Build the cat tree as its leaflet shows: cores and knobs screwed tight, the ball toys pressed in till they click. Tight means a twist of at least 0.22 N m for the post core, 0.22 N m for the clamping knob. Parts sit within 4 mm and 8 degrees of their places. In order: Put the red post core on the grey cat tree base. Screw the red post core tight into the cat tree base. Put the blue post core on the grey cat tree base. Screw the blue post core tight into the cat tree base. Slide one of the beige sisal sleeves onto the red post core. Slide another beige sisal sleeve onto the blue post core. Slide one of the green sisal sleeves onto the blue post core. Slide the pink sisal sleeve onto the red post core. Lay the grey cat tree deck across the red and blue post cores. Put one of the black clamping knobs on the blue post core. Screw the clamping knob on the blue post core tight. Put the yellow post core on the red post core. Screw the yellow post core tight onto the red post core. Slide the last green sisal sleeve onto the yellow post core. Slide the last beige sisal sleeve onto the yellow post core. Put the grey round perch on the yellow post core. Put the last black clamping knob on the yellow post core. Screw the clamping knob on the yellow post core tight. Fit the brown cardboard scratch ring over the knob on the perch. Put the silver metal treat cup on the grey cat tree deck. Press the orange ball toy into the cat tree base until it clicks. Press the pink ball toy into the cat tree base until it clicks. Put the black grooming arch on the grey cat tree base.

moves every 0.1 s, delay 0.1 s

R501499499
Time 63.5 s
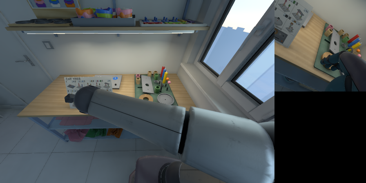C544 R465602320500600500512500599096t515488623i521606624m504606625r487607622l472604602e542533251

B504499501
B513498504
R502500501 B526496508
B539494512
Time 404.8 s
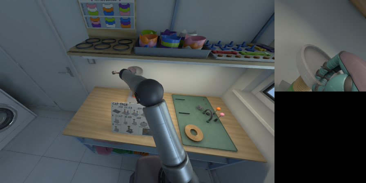C544 R485622430511590543520456587001t515538624i523556626m501553624r490543556l478541551e510558306

hold
Rt505533484i497479490
hold
hold
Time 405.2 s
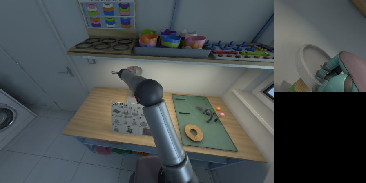C544 R484622430511590543520456587001t514538625i520556626m501553624r490543556l478541551e510559306

R502499498
R503500498t504533484
R503501498
R502502498
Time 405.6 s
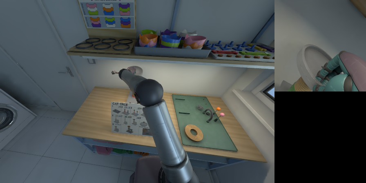C544 R484622430511590543520456587001t514538625i519556626m501553624r490543556l478541551e510559306

hold
hold
Rt503533484i500478490
hold
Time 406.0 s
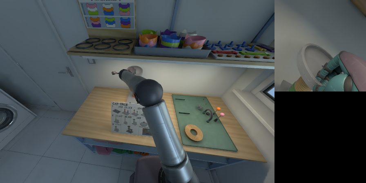C544 R484623430511589543520455587001t514538625i520556626m501553624r490543556l478541551e509559306

hold
hold
R501498499500500500500
R502498499
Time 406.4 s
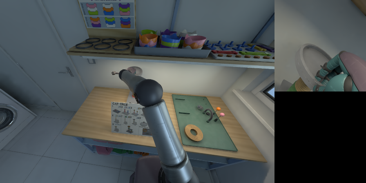C544 R484623430511590543520456587001t513538625i521555626m501553625r490543556l478541551e509559306

R502499499497500500500t502533484i498479490m504486491
R501501500495500499500
R501503500494500499500
R499505500495499500500
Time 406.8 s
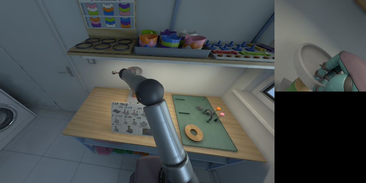C544 R485624430511591540520459589002t514538625i525555626m503553624r490543556l478541551e510559307

R500507500m502487492
R500508499
hold
R500503498500500500500
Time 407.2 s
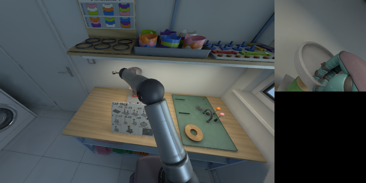C544 R485627430511592536520462590002t514537625i525555626m503553624r490543556l478541551e511561309

hold
hold
hold
R500498499500499500500t500526489i495484493m502490495
Rt500509497i498495498m501497498
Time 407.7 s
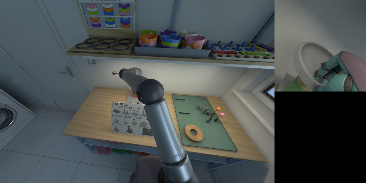C544 R485627430511593536520462590002t514537625i525555626m503553624r490543556l478541551e511561309

Rt500499500i501501500m499501500
Rt500497500i501503500m498503500
Rt499495500i501504500m499504500
Rt499492499i501510500m500510500r500498504l500500503
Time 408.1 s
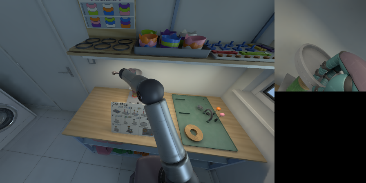C544 R484627430511593536519462591007t515535625i525558626m503556625r490543556l478541551e512561309

Ri499507499m502508501r500499504l500499503
Rt500498500i499503499m503504501r500498507l501498506
Rt501501500i499499499l500499503
Ri499498500r500500503l500500503
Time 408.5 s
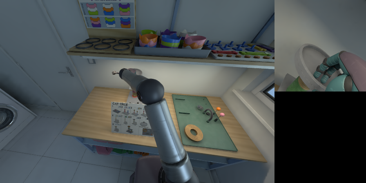C544 R484627430511593536519462591021t514529624i524565626m505564625r490541562l478540556e512561309

Rm501500500r500500502l500500502
Rr500500502
hold
Rr500500501l501500501
Rr500500501
hold
Rl500499501
R501497498
R501490498
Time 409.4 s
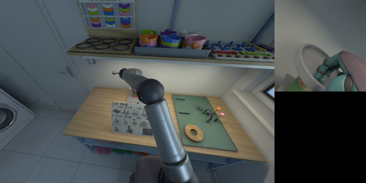C544 R485627430511593536519462591019t515530624i523563626m506564625r490540566l479539559e512561309

R501482496501499500500
R505475487504495500500e503481481
R508474476507491499500e504472468
R510478471509488499500
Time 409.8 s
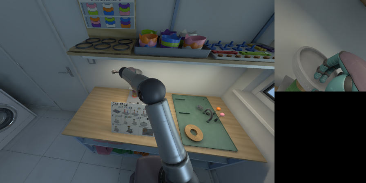C544 R485623429511592537518461590019t515530624i523563626m506564625r490540566l478539560e513559307

R509484471508489499500
R507491480505492499500
hold
hold
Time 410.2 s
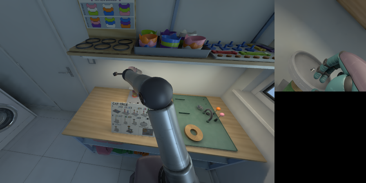C544 R487617422507588546507453588019t515530624i523563626m506564625r490540566l478539560e513550297

hold
hold
hold
Rt500499500i500502500m500499499
Rt500490502i500513502m499492494
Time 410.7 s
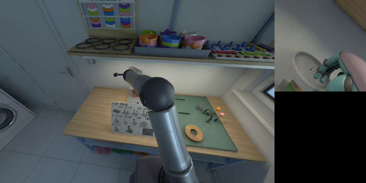C544 R487617421507588547506453588019t515530624i523564626m506563625r490540566l478539560e513549296

Rt500475502i498528502m499482477
Rt500466500i494532500m500483462
Rt500469497i495528496m501491461
Rt500480497i494516496m501497477
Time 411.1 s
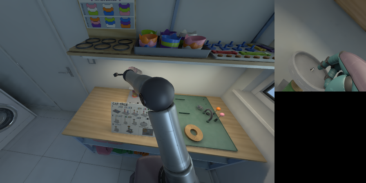C544 R487617421507588547506453588060t515497625i519599626m506544587r490540566l478539560e513549296

Rt500491498m500498491
Rm500500495
hold
hold
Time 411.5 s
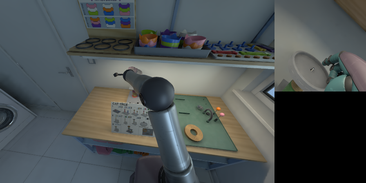C544 R487617421507588547506453588071t515488623i515606624m506543575r490540566l478539560e513549296

hold
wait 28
R510504497t500515502i499484502
R522509495500499500500t500516502i499483502
R539516493499498500500t500514501i500485501
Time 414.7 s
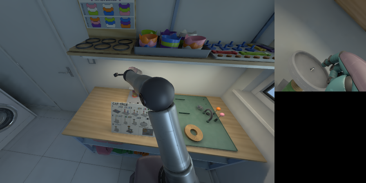C544 R488617421507588547506453588059t515496625i515596626m506544575r490540566l478539560e514549296

R552522491499497500500t500509500i500490500
R558525490498497500500t500509499i500490500
R558526489498497500500t500509500i500489500e523494504
R557526489497497500500t500510500i500489500e542493509
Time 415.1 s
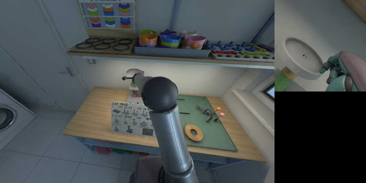C544 R505625419506589546503454589036t515511625i515579626m506544575r490540566l478539560e516548294

R562528489497497501500t500510500i500488500
R568530488497497501500t500509500i500487500
R571531488495497501500t500509500i500493500
R572533489493497500500t500511500i500493500
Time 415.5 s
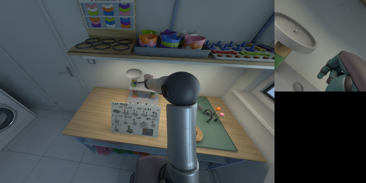C544 R525635415504590543501457590017t515523625i515566626m506544575r490540566l478539560e536546298

R573535490489497500500t500503499i501494499
R574537492486498500500t501513496i503482495m500500498r500500498l501501498
R574538493482500500500t500505499i501494499m500500499r500500499l501500500
R573540494478501500500t501514496i502489496m500500498r500500498l500500498
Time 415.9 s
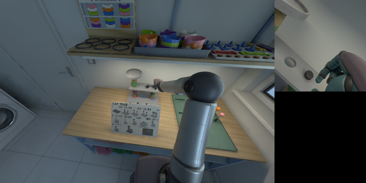C544 R547646412503595530498470595000t516534623i517552623m506544573r490540565l479539559e552550302

R572542496474501500500t499498502i498509502m500500501r500500501l500500501
R571543497471502500500
R570545499468503500500
R569546500465504499500
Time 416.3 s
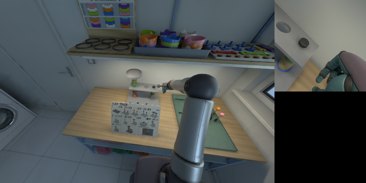C544 R569660411503600501500499600004t515533624i516560625m506544574r490540566l479539559e555558312

R565545501464504499500
R559542500465504499500
R547534499470504499500
R534525498477503499500
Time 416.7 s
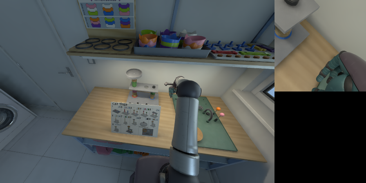C544 R588674410502593464504536593005t515532625i516561625m506544574r490540566l479539560e558580327

R520514498
hold
hold
hold
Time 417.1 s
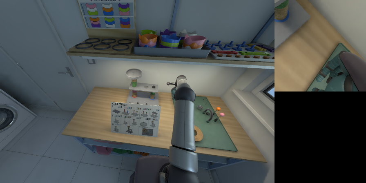C544 R593677409502588453506546588005t515532625i516561625m506544574r490540566l479539560e561590331

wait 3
R499500499500500500500
hold
R498500499
hold
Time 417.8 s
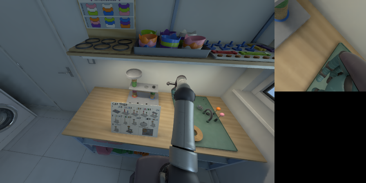C544 R593678409502588453506547588005t515532625i516561625m506544574r490540566l479539560e561590331

hold
R500499499
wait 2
B500499500
B500494500
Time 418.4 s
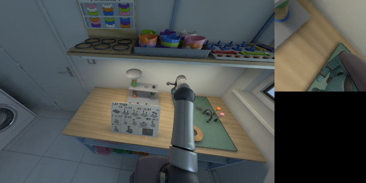C544 R593678409502588453506547588005t515532625i516561625m506544574r490540566l479539560e561590331

B500485500
B500474500
B499464500
B499455500
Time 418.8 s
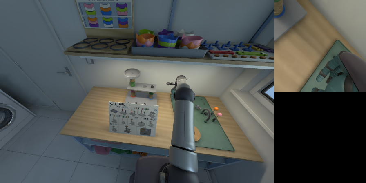C544 R594677409503588453506547588005t515532625i516561625m506544574r490540566l479539560e562590331

B499447500
B500441501
B499436501
B499432500
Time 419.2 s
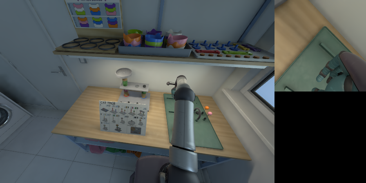C544 R593677409502588453506547588005t515532625i516561625m506544574r490540566l479539560e558590332

B499429500
B499429500
B499430500
B499433500
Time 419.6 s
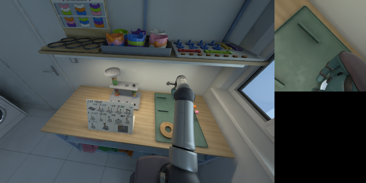C544 R593678409502588453506547588005t515532625i516561625m506544574r490540566l479539560e561590331

B499437501
B499442501
B499449500
B500457500
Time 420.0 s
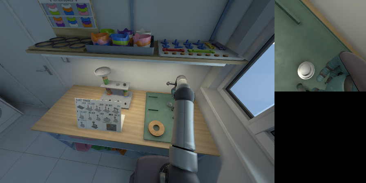C544 R593678409502588453506547588005t515532625i516561625m506544574r490540566l479539560e560590331

B500466500
B500476500
B499486500
hold
